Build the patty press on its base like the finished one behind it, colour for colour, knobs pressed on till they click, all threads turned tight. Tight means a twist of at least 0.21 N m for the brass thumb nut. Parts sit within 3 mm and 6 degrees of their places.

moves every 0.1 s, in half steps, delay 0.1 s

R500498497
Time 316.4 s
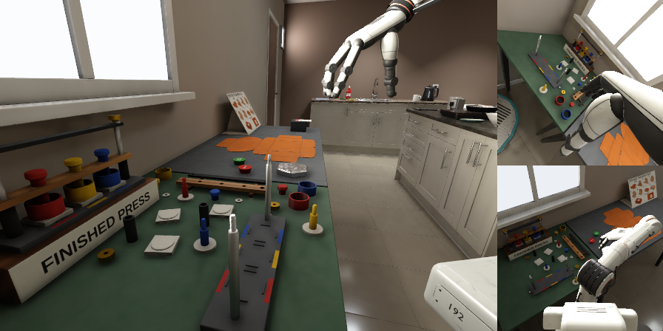C519 R577504416500600500401500486136t521485675i530648677m506649678r482650673l460647646e605433322

B499496498
B496486492
R499500502 B491473485
B487461479
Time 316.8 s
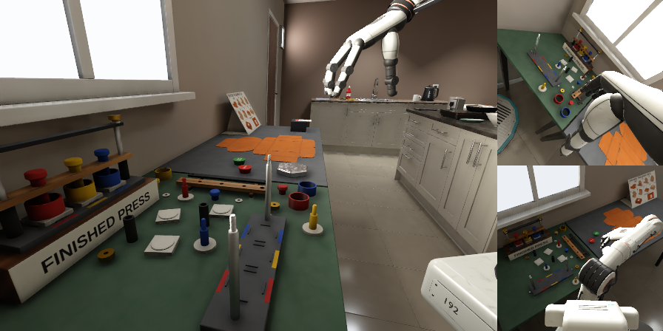C519 R579504420501600501401501487136t521485675i530648677m506649678r482650673l460647646e606433325

B484452474
B482446470
B481443469
B481445469
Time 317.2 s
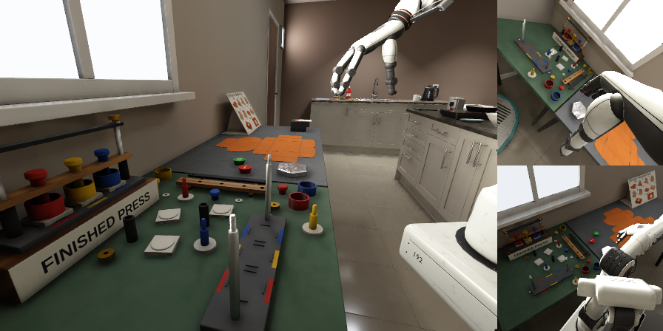C519 R593504446501600501400501495136t521485675i530648677m506649678r482650673l460647646e611433347

B483449471
B485456475
B489466481
B493478488
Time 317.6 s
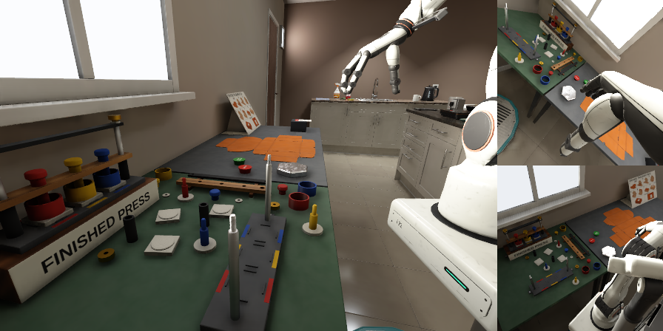C519 R608504468500600500400500503136t521484675i530648677m506649678r482650673l460647646e619433371

B497491495
hold
hold
hold
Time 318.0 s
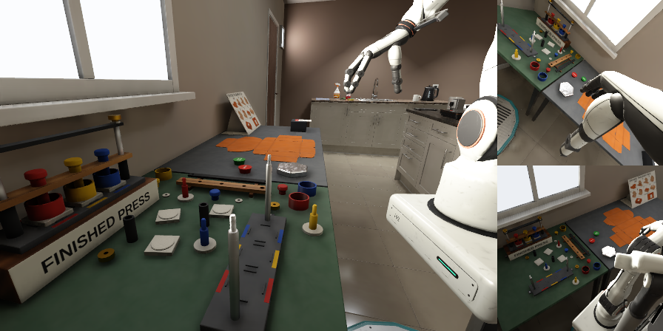C519 R612504473500600500400500505136t521484675i530648677m506649678r482650673l460647646e622433377

hold
hold
hold
hold
R499502497
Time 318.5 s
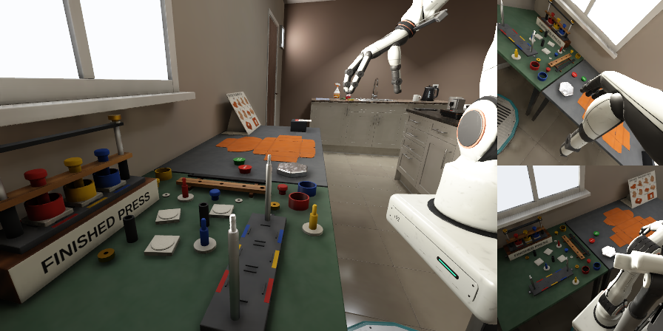C519 R612504474500600500400500505136t521484675i530648677m506649678r482650673l460647646e622433377

R499512497e500514500
R498528499e500530500
R498540499e500540500
R498548499e500542500
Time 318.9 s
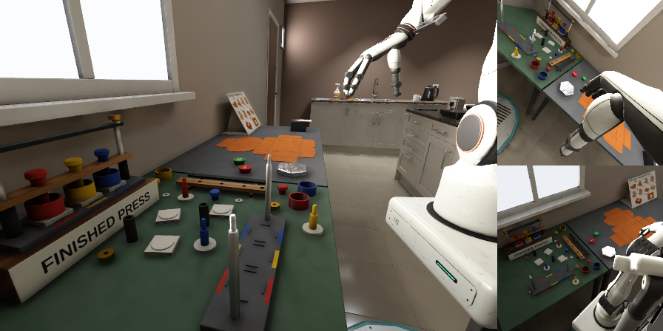C519 R612508474500600500400500505136t521484675i530648677m506649678r482650673l460647646e622436377

R499550497e500542500
R499544497e500542500
R499540497e500542500
R499540497e500542500
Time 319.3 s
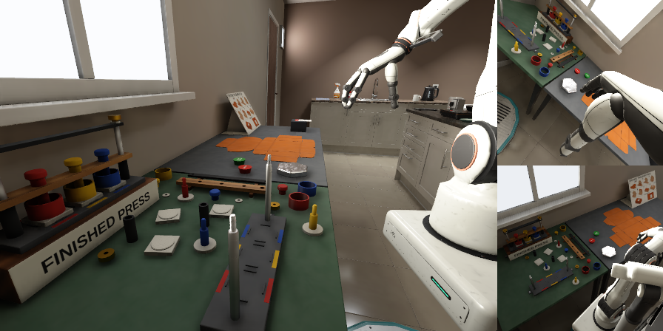C519 R612518474500600500400500505136t521484675i530648677m506649678r482650673l460647646e622445377

R498538499e500542500
R498540499e500542500
R499540497e500542500
R499538497e500542500
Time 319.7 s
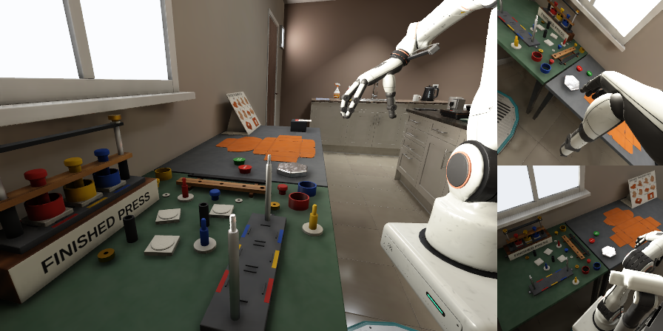C519 R612527474500600500400500505136t521484675i530648677m506649678r482650673l460647646e622454377

R498528499e500540500
R498516499e500528500
hold
R499498497
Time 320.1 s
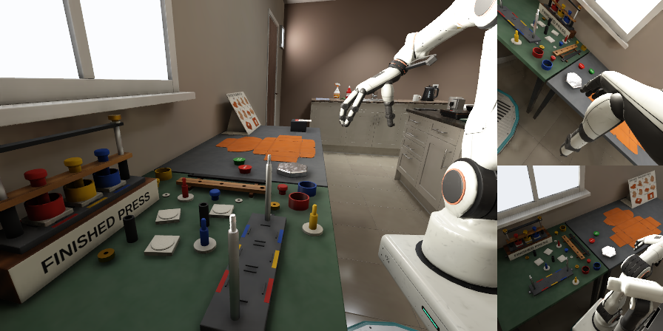C519 R612534474500600500400500505136t521484675i530648677m506649678r482650673l460647646e622463377

hold
hold
hold
E507500
E529501
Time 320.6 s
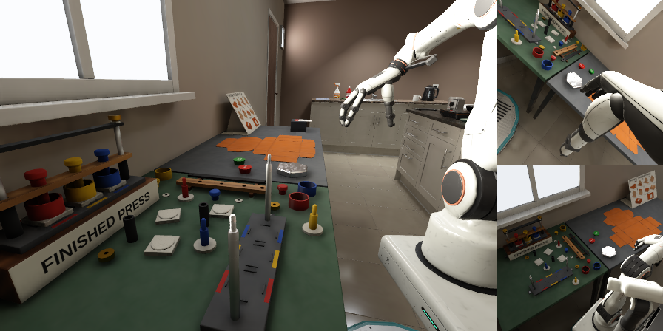C519 R612534474500600500400500505136t521484675i530648677m506649678r482650673l460647646e622463377

E561502
E594503
E621503
E635503
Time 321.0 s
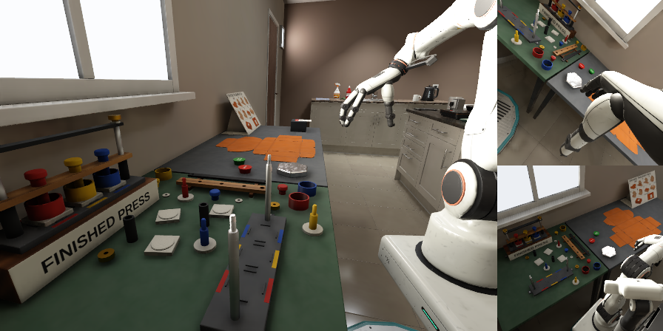C519 R612534474500600500400500505136t521484675i530648677m506649678r482650673l460647646e622463377

E636503
E623503
E596503
E561502
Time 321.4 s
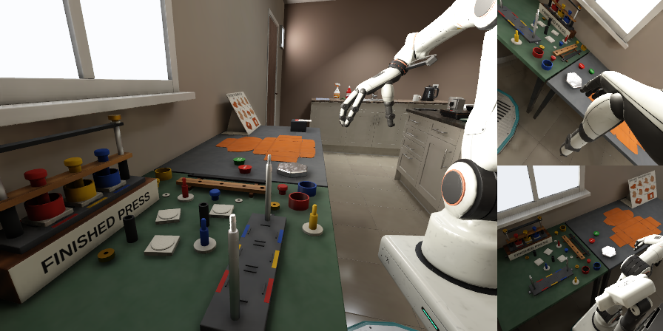C519 R612534474500600500400500505136t521484675i530648677m506649678r482650673l460647646e622463377

hold
hold
hold
hold
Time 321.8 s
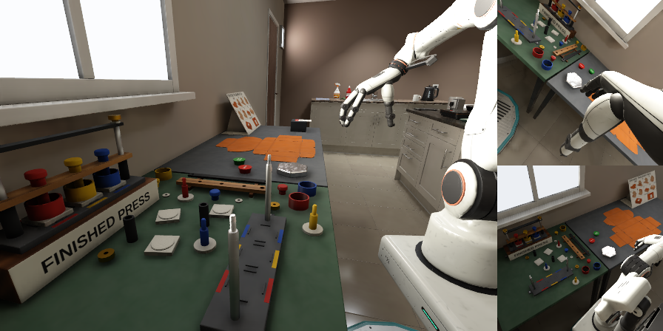C519 R612534474500600500400500505136t521484675i530648677m506649678r482650673l460647646e622463377

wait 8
Ri499500500m500496500
Ri497500500m500472496r500482502l500495503
Ri494500500m501433475r500445491l503462510
Ri493500499m502422441r502414454l509421491
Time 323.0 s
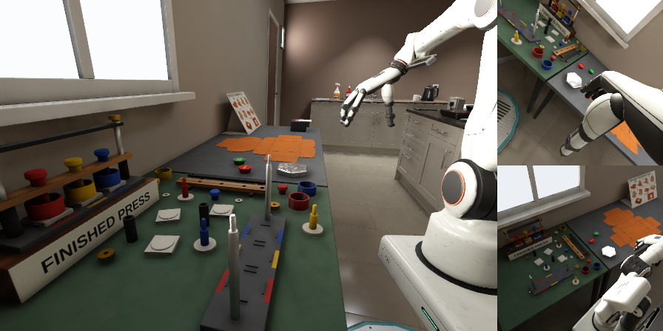C519 R612534474500600500400500505136t521485675i529648677m506641678r482646673l460646646e622463377

Rm503446436r504429429l510416450
Rm502480455r502468437l506449434
Rr501494470l501488450
Rm500499495r501499493l500501483
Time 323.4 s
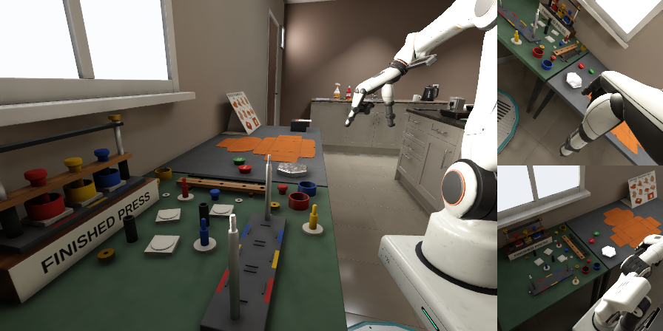C519 R612534474500600500400500505097t521484675i522643678m509562609r485558602l470553597e622463377

Rt500501500i499501500r501499494l501502493
R492500495t500506501i500495500m500500499
R481502487t500511501i500490500r500501495
R458506475t500515501i500488500
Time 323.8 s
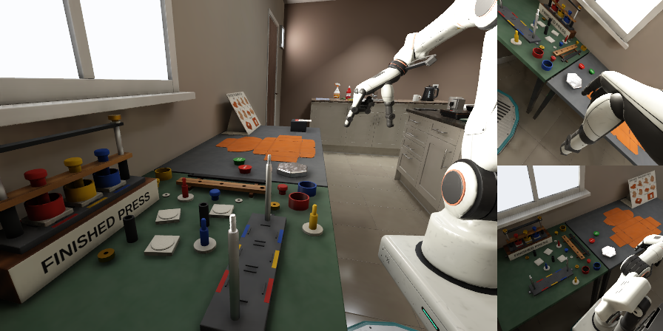C519 R611534473500600500400500505091t522488676i522640678m509562606r486557595l470555585e622462376

R435510460t500513501i500489500
R417512447500502500500t500513500i500488500
R402516438t500512500i500488500
R398516436t500511500i500489500
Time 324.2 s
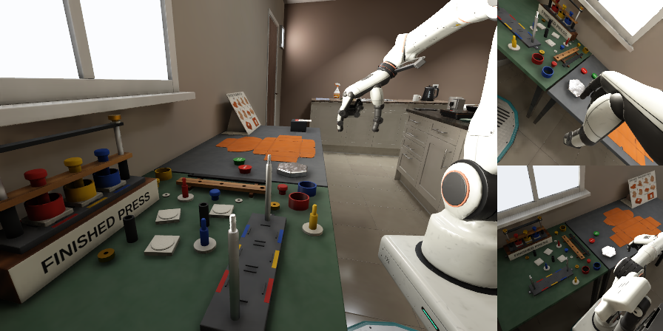C519 R596537464501600500400501506066t522505677i522624678m509562606r486557594l470556585e619461367

R398516436498502502500t500511500i500488500
R398516436t500510500i500495500
R398516436t500509500i500495500
R398516436500502504500t500503500i500494500m500500499r500500499
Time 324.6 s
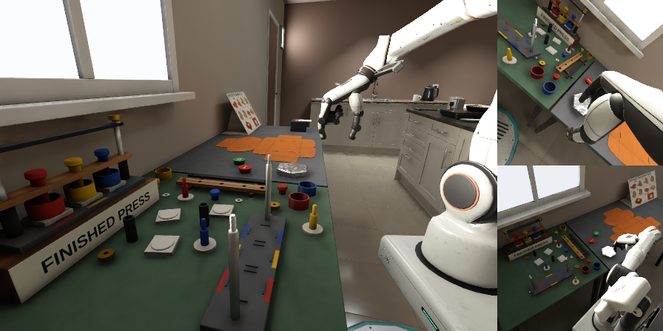C519 R574541451501600499400502507047t522519677i522612678m509562606r486557594l470556585e618460354

R398516436t500498500i500499500m501500500r499500500
R400518438t500502500i500499500m501500500
R398522436t500512499i500490499m500500498r500500498l500500498
R400526438500502504500t500501500i499500500m499500499r500500499l500500499
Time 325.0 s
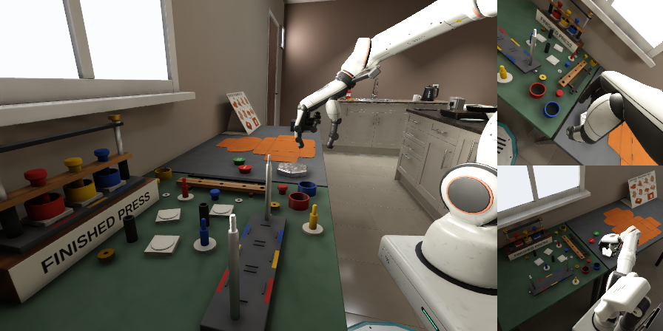C519 R551545437501600499400501508043t522521677i522610678m509562605r485557594l470556585e621461347

R400530438t499500500i500501500m499500501r501500500l500500501
R402532440498502506500t500496500i500506500r500500501l500500501
R402536438m500500501
R402536440500502504500
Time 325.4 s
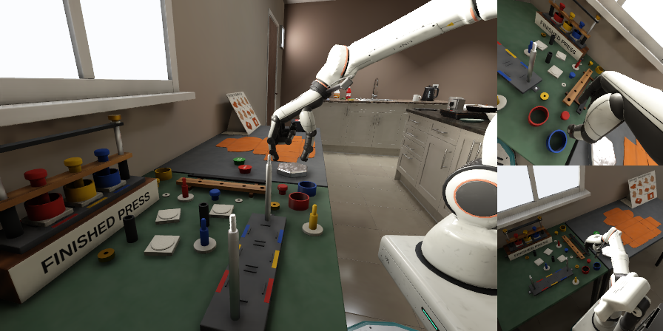C519 R529552424501600498400501509040t521524677i522609678m508562606r486557594l469556585e624461348

R400534440500502504500
R402534440
R402536438
R404534440500502504500
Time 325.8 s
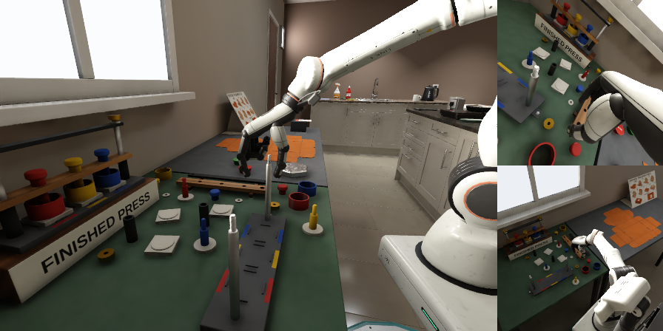C519 R507560411501600498400501510041t522523676i522610678m509562606r486557594l469556584e619460355

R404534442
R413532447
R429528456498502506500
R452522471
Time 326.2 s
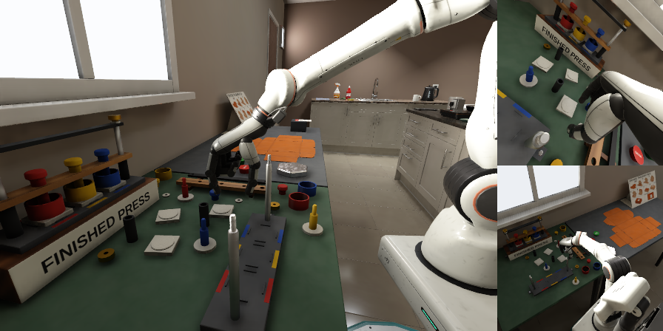C519 R487567399500600498401501511041t522523676i522610678m509562606r486557594l469556584e608461362

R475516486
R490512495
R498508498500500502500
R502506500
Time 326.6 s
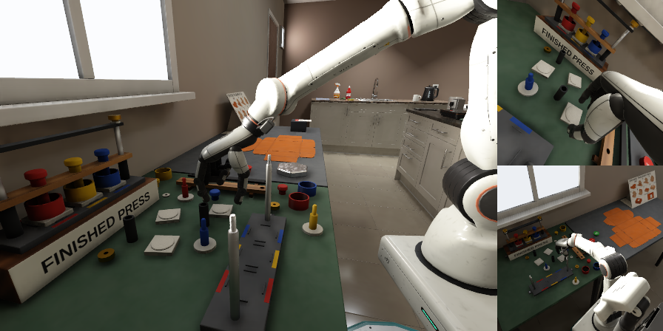C519 R482571396499600497401499511041t522523676i522610678m509562606r486557594l469556584e602462363

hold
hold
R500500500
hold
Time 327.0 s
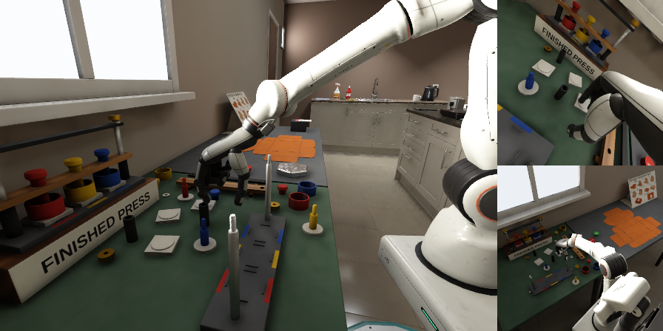C519 R482572396498600497401499511041t522523676i522610678m509562606r486557594l469556584e602462363

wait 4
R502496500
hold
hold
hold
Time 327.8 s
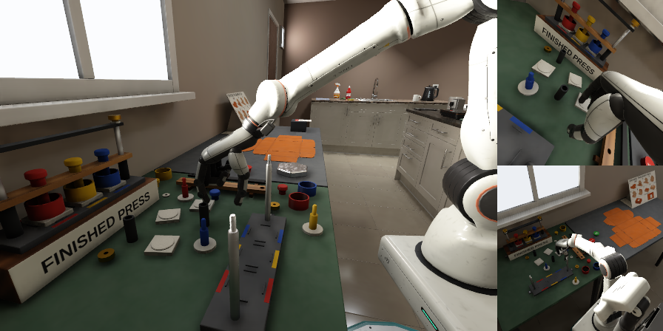C519 R482572396498600497401499511041t522523676i522610678m509562606r486557594l469556584e602462363

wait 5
R492494504
R481490511
R463488520500498500500
R448486527
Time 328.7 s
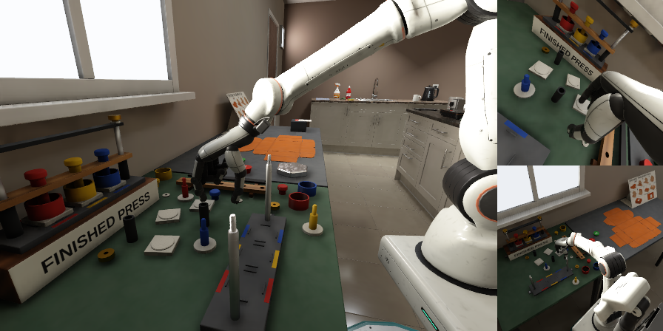C519 R479571397498600497401499511041t522523676i522610678m509562606r486557594l469556584e600462364

R446490527
R455496523500500502500
R475502514
R490506507
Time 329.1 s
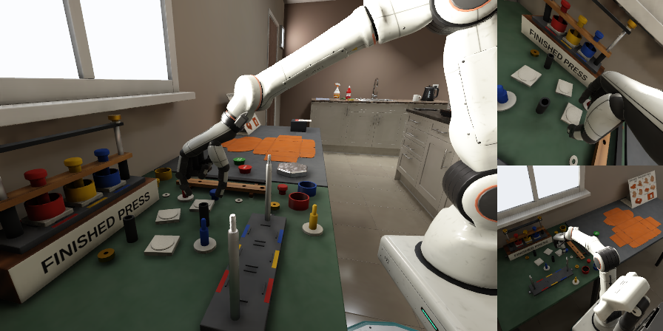C519 R468569403499600497401499510041t522523676i522610678m509562606r486557594l469556584e591465368

R500506502
R502506500
R502504500
hold
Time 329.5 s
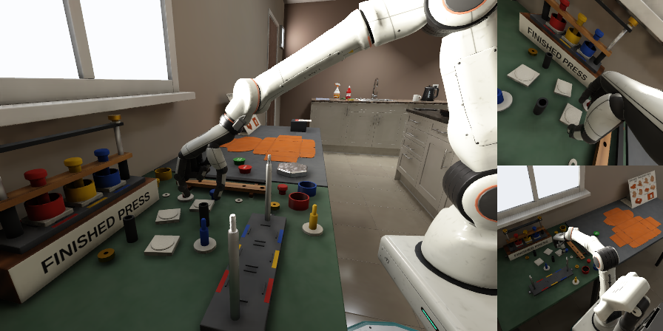C519 R467571403498600497401499510041t522523676i522610678m509562606r486557594l469556584e589466369

hold
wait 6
R502504500
R502510498500498500500
R504520498
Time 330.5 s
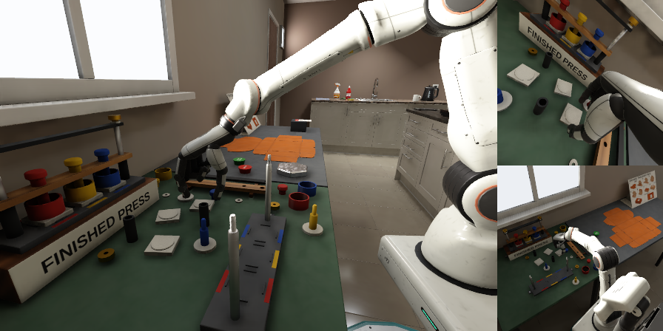C519 R467572403498600497401498510041t522523676i522610678m509562606r486557594l469556584e589466369

R504524500
R502522500500500502500
R502516500
hold
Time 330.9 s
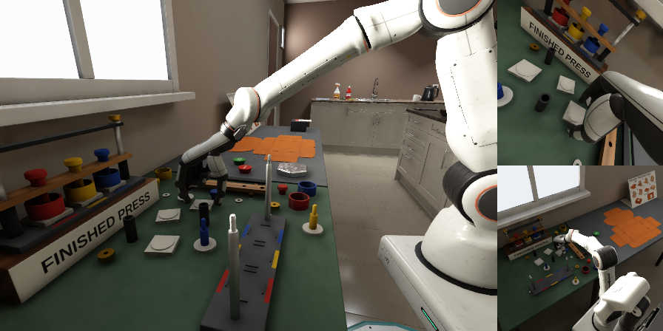C519 R467576403498600497400498509041t522523676i522610678m509562606r486557594l469556584e587467370

hold
hold
Rt499500500
R502500500
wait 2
Rt500505500i500496500
hold
Rt500505500i500496500
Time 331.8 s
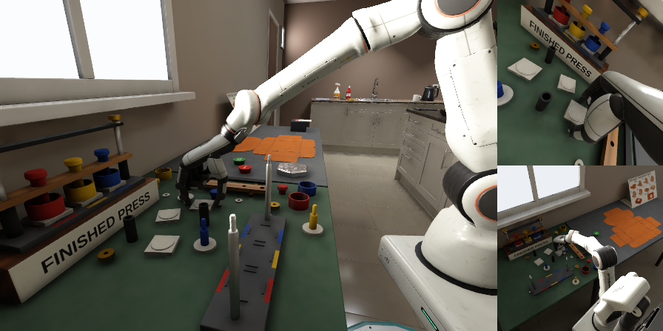C519 R468577403498600497400498510039t522525676i522608678m509562606r486557594l469556584e587467370

Rt500505500i500496500
Ri500496500
Rt500505500i500496500
Rt500502500i500499500
Rt500505499i500496499m500500497r500501497l501500498
Rm500499495r500500496l501501496
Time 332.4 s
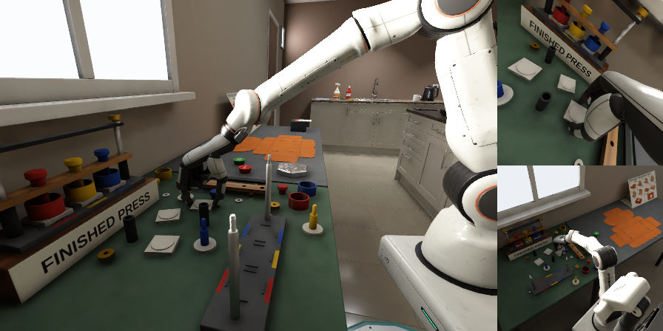C519 R468577403498600497400498510033t522528677i522604678m509562605r486557594l469556584e587467370

Rt500506499i500495499r500500496
Rm500500495r500500496l501501496
Rm500500496r500500496l500501497
Rm500500496r500501496l500501497
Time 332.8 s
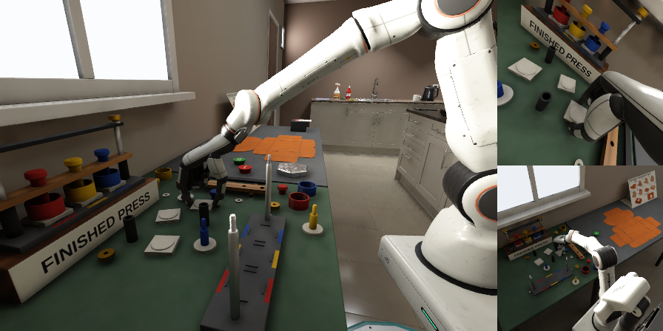C519 R468577403498600497400498509032t522528676i521603678m509561599r486557588l470557580e587467370

R502498500m500501497l500501497
R500498500
Rm500501498r499502498
R500496500
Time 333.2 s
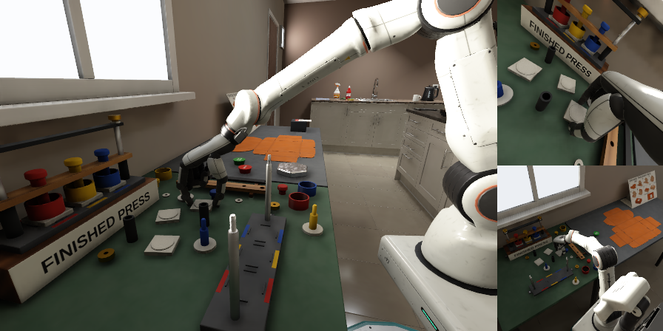C519 R467577403498600497400498509033t522529676i521603678m509562595r486558585l469558576e587467370

R502492500
R502488500
R502482498
R504476498
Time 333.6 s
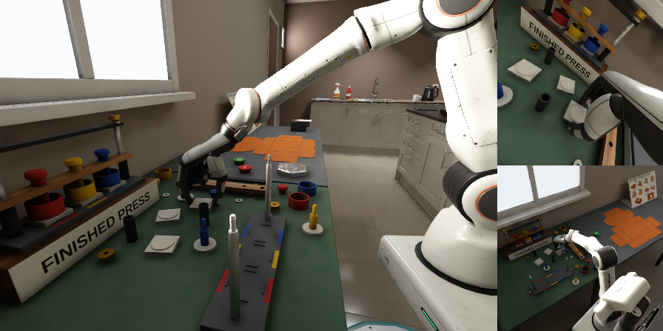C519 R467576403497600497400498510033t522529676i521603678m509562594r485559584l469558576e587467370

R507462492500502500500
R513444483500506500500
R522434467498508500500
R533432452498510500500
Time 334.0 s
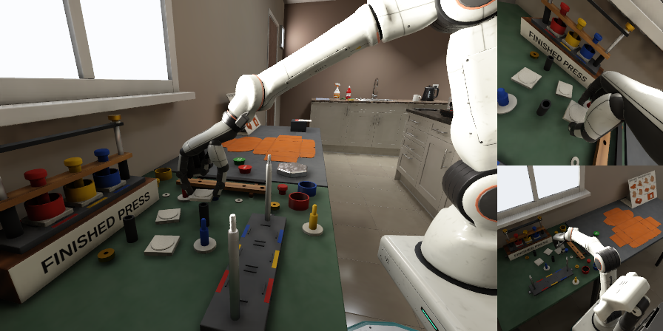C519 R469566400497600497401497513033t522529676i521603678m509562594r485559584l469558576e592465367

R542444437500510498500
R553464421500508498500
R559484412500508498500
R562494406500508498500
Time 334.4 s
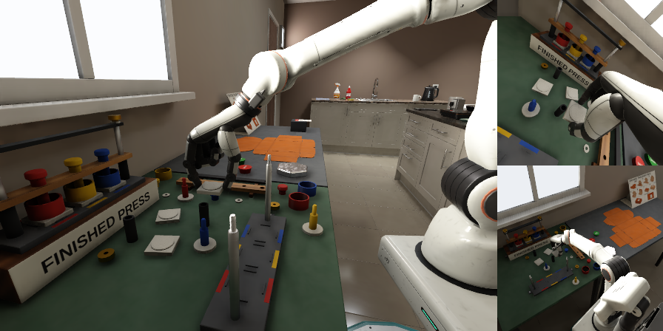C519 R477557388496600497402497519033t522529676i521603678m509562594r485559584l469558576e607461360

R564504404500506498500
R562512406500504498500
R561524410
R559538414
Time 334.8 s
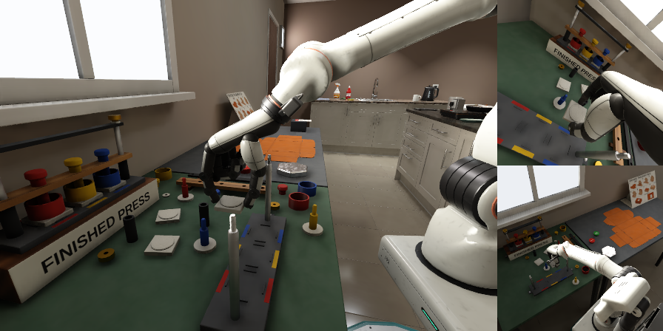C519 R490557367496600498403496524033t522529676i521603678m509562594r485559584l469558576e624460356

R550544427498500498500
R540542439
R527534458
R515526477
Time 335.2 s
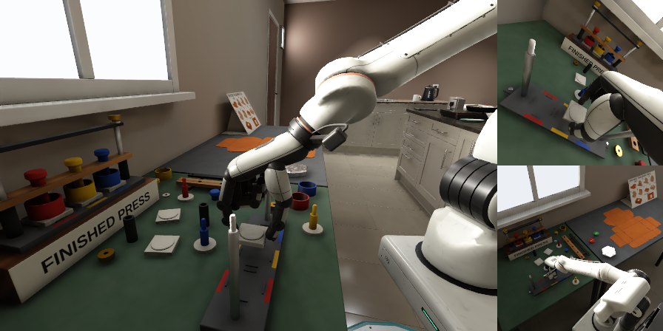C519 R502566350496600498403496525033t522529676i521603678m509562594r485559584l469558576e632461358

R505518492
R502514498
R502510500
hold
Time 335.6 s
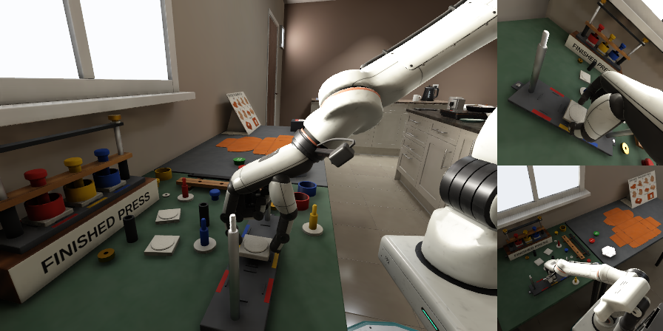C519 R503570348496600497403497525033t522529676i521603678m509562594r485559584l469558576e631461359

R500502502
hold
hold
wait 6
R500502500
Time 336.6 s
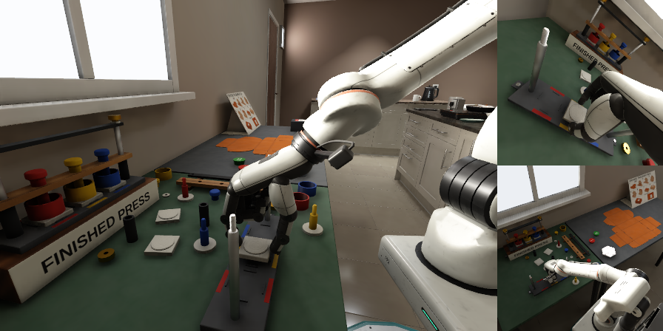C519 R503571348496600497403497525033t522529676i521603678m509562594r485559584l469558576e630461359

R500504500
R502508500
R502510502
R500508502
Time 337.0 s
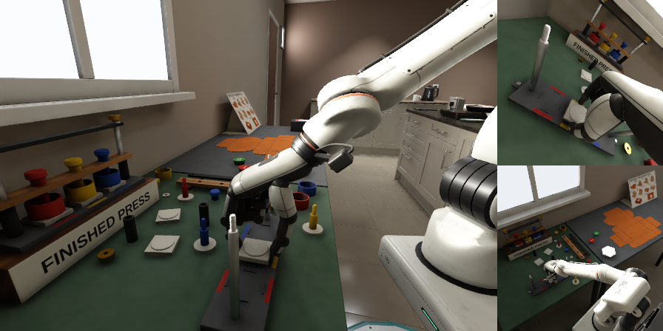C519 R503572348497600497403497525033t522529676i521603678m509562594r485559584l469558576e630461359

R500506500
R500504500
hold
R500500502
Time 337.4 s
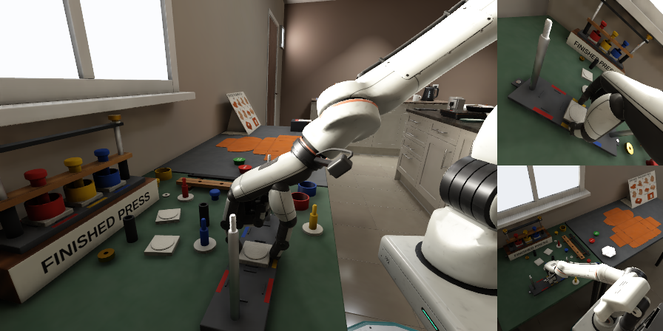C519 R503574348496600497403497525033t522529676i521603678m509562594r485559584l469558576e628461358

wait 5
R500502502
hold
hold
R500500500
